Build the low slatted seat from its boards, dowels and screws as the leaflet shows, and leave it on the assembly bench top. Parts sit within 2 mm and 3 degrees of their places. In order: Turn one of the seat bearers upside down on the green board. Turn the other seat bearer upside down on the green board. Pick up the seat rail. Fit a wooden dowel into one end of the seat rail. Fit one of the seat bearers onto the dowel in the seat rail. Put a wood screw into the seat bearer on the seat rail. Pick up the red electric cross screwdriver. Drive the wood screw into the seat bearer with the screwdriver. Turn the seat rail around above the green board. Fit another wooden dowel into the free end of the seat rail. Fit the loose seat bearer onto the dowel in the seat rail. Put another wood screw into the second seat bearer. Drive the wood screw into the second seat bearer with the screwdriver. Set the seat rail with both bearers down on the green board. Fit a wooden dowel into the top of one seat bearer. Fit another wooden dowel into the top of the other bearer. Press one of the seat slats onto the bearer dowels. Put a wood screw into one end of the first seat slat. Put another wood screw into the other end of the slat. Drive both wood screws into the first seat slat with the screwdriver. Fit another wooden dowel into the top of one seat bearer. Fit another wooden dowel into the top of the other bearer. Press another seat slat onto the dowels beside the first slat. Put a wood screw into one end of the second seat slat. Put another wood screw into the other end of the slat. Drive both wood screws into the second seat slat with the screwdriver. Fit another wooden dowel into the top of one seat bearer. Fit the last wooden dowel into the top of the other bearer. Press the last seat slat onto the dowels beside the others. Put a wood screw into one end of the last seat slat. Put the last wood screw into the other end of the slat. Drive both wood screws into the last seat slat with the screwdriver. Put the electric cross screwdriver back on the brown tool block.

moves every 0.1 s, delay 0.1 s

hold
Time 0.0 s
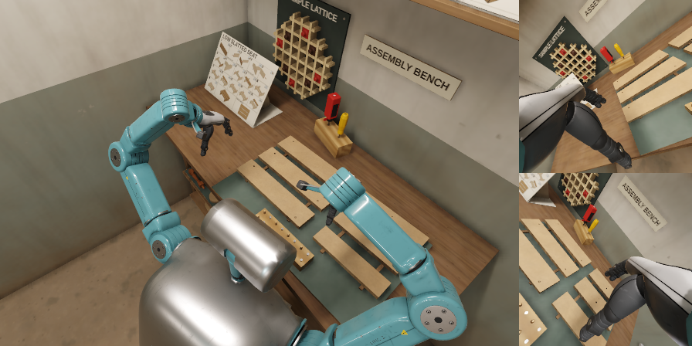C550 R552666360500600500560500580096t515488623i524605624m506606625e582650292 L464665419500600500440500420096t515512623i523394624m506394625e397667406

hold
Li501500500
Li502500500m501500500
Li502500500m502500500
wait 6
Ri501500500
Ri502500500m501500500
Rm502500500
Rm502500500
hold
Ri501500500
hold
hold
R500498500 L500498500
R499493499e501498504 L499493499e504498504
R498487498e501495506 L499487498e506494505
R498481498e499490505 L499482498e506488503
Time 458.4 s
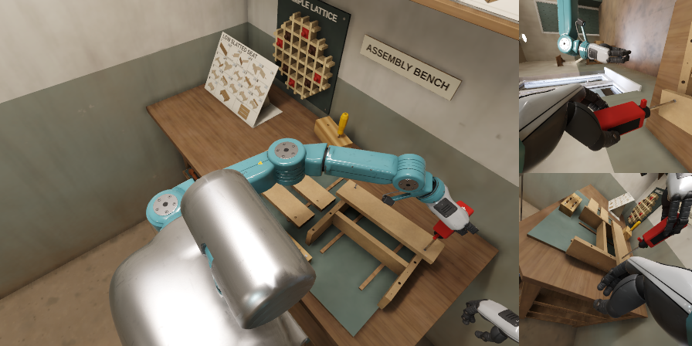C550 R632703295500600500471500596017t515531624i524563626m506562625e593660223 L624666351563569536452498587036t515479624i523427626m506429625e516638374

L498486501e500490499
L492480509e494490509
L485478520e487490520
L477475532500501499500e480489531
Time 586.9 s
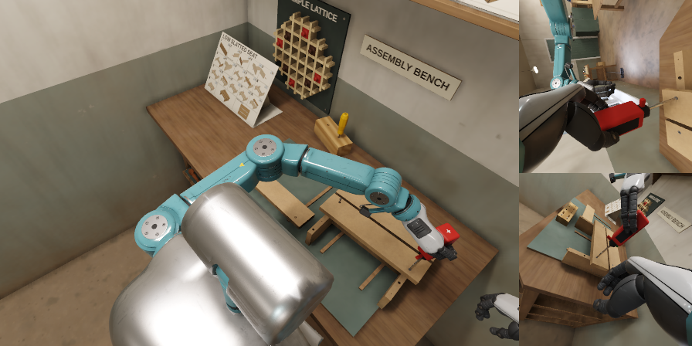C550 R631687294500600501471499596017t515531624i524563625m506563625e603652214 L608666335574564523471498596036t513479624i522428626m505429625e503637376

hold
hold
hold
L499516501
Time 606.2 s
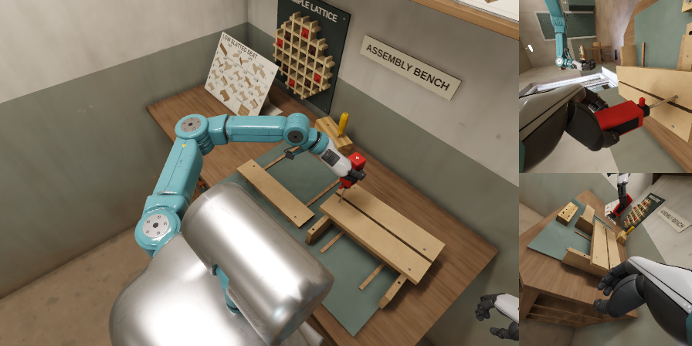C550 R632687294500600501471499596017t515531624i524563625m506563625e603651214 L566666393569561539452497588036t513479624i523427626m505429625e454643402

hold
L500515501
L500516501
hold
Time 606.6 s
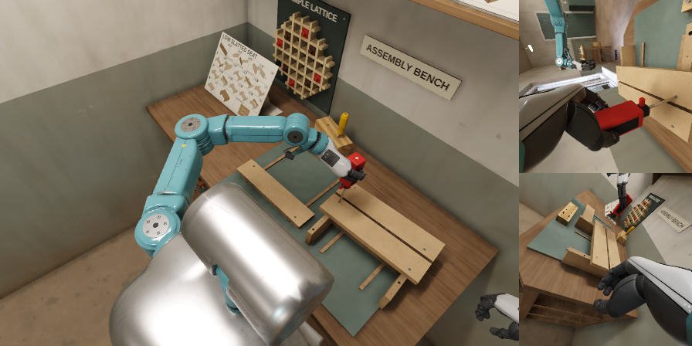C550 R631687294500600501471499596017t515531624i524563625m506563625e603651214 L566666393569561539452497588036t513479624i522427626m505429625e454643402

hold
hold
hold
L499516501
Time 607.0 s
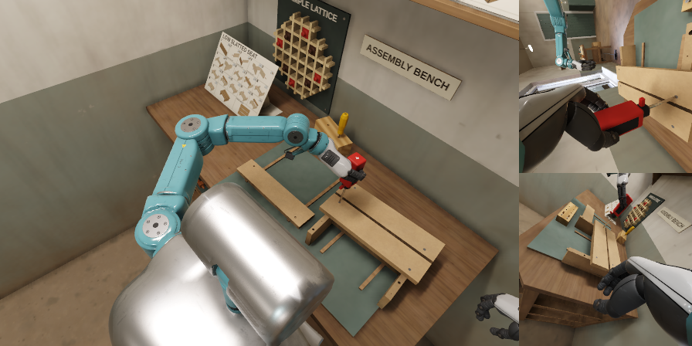C550 R632687294500600501471499596017t515531624i524563625m506563625e603651214 L566666393569561539452497588036t513479624i522427626m505429625e454643402

hold
hold
L500516501
hold
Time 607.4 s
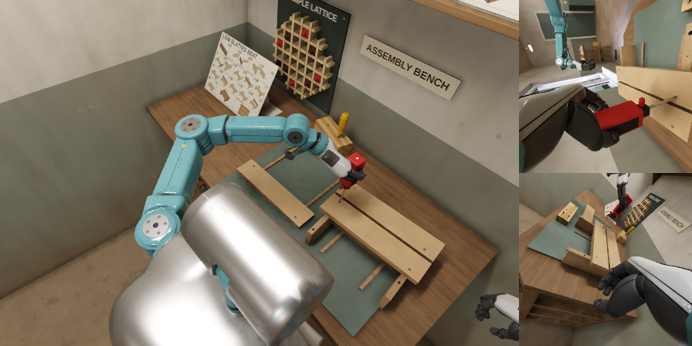C550 R631687294500600501471499596017t515531624i524563625m506563625e603651214 L566667393569561540452497588036t513479624i522427626m505429625e453643402

hold
L499516501
L499517501
hold
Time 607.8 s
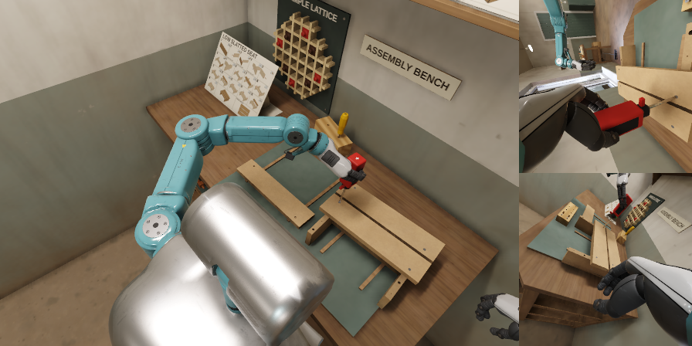C550 R632687294500600501471499596017t515531624i524563625m506563625e603651214 L566667393569561540452497588036t513479624i522427626m505429625e454643402

hold
hold
hold
hold
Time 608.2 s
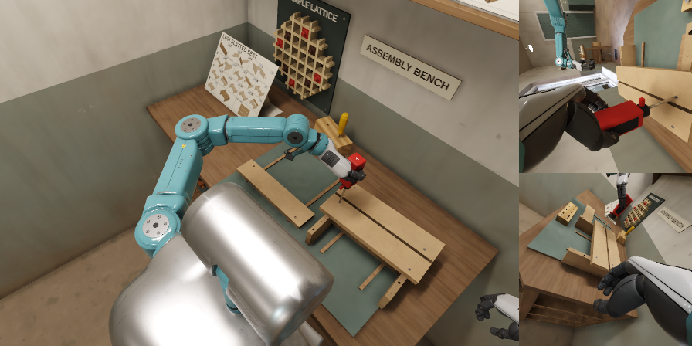C550 R632687294500600501471499596017t515531624i524563625m506563625e603651214 L566667393569561540452497588036t513479624i522427626m505429625e453643402

L500517501
hold
hold
L499517501
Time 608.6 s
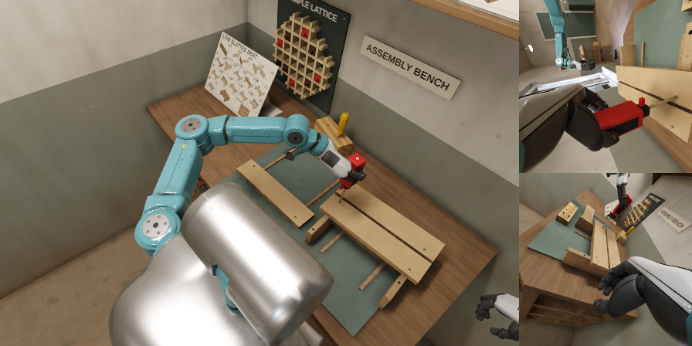C550 R631687294500600501471499596017t515531624i524563625m506563625e603651214 L567667393569561540452497588036t513479624i522427626m505429625e454643402

hold
hold
hold
hold
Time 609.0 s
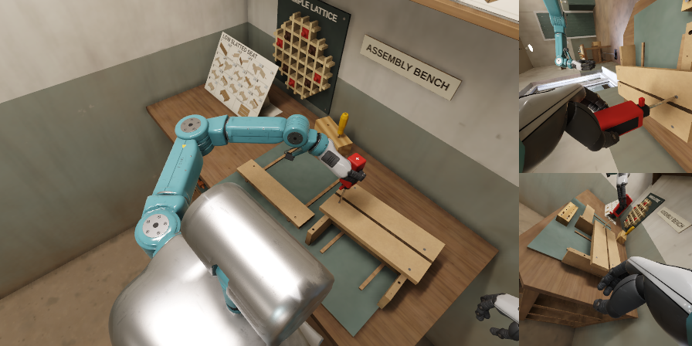C550 R631687294500600501471499596017t515531624i524563625m506563625e603651214 L566667393569561540452497588036t513479624i522427626m505429625e454643402

hold
hold
L499516501
L499515501
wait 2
L500516501
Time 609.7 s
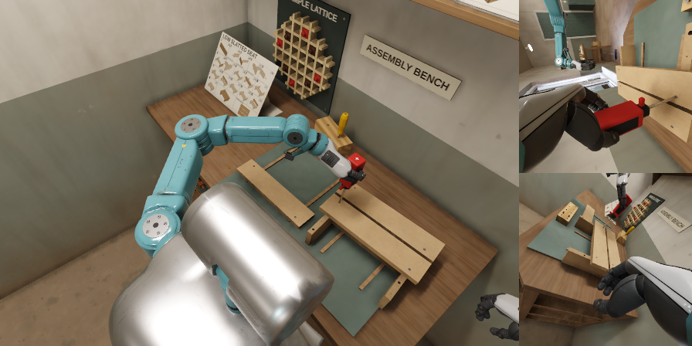C550 R632687294500600501471499596017t515531624i524563625m506563625e603651214 L566667393569561540452497588036t513479624i522427626m505429625e453643402

hold
hold
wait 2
L499517501
hold
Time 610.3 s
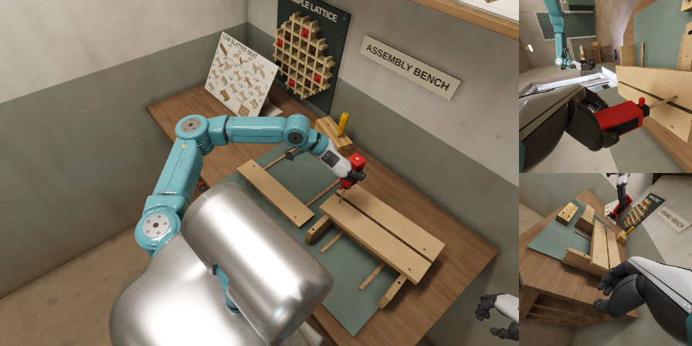C550 R632687294500600501471499596017t515531624i524563625m506563625e603651214 L566667393569561540452497588036t513479624i522427626m505429625e454643402

hold
hold
hold
L499511501
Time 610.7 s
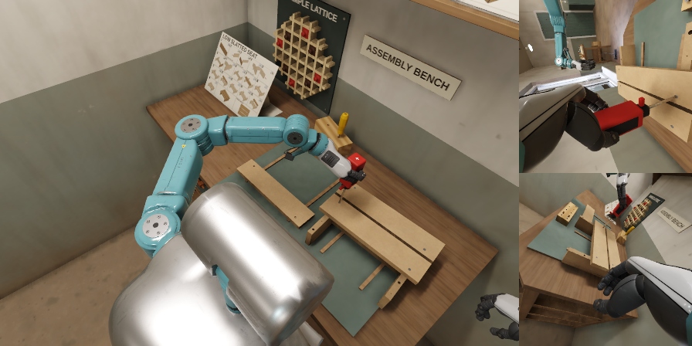C550 R631687294500600501471499596017t515531624i524563625m506563625e603651214 L566667393569561540452497588036t513479624i522427626m505429625e453643402

L498505500
L499500500
R499501502 L499496500
R488502509 L500491500e503492499
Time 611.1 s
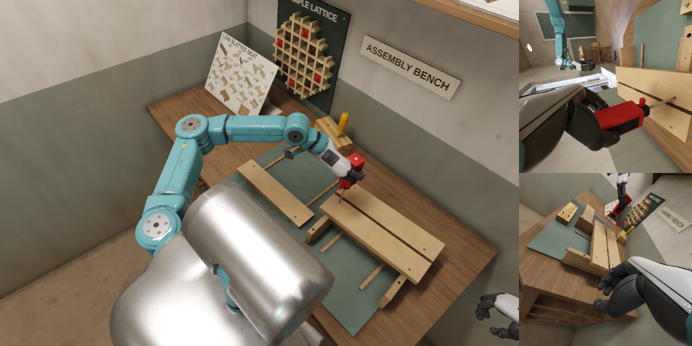C550 R632687294500600500471499596017t515531624i524563625m506563625e603651214 L566666393568562539452496588036t515479624i523427626m506429625e454643402

R475503517499500499500 L498486500
R463503524 L491478500500499500500
R456504528499500499500 L482473502500497500500
R451504531 L473467504500496499500
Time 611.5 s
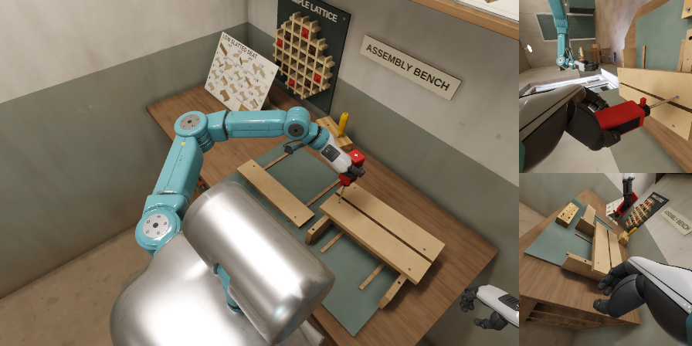C550 R623688300501600499472501596017t515531624i524563625m506563625e603652215 L564661393567563539453496588036t515479624i524427626m506429625e453639402

R448504533 L466464506500495499500
R446504533500500500500 L460462507500494500500
R446504532 L456462507499494500500e463485494
R446504531e509503532 L454463507499494499500
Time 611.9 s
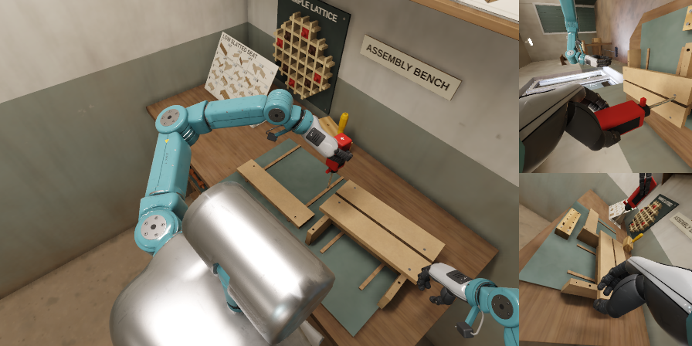C550 R601690313502600498472502596017t515531624i524563625m506563625e606654222 L551647396565563544447496584036t515479624i524427626m506429625e441634402

R446503531e508503538 L452465507499495500500
R445503530 L450466508500495500500
R445505529500499501500 L448469508500494500500
R445505528 L447472509500494499500
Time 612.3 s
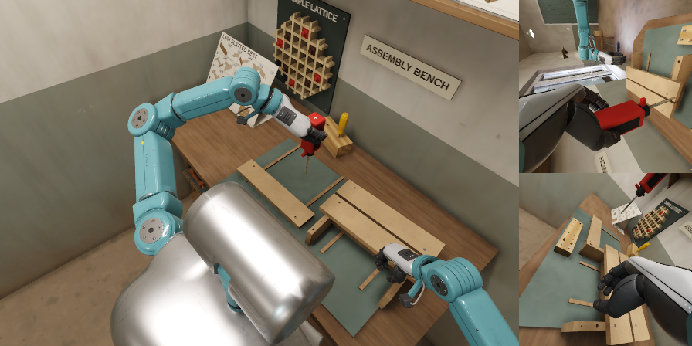C550 R579691326502600498472502596017t515531624i524563625m506563625e609656238 L531632399562562548440497580036t515479624i524427626m506429625e425631398

R445505528501499501500 L447474509499494500500
R444508528 L446477509499494500500
R445510527501500501500 L445479509500494500500
R446513525501500501500e482510552 L444483509500494499500
